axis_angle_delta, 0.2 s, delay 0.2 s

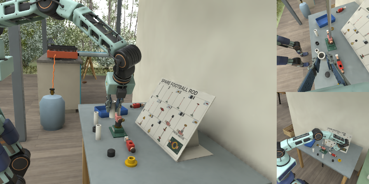R 524 -278 182, 1 61 -79, 100 -3 -1, 23. Base. Camera 312 -1081 453, 36 90 -23, 93 -35 7

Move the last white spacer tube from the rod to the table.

position: 0.2 0.2 -9.9; rotation: -0.71 -0.54 -0.46 0.5; gripper: 1.2
base: 0.0 0.0 0.0
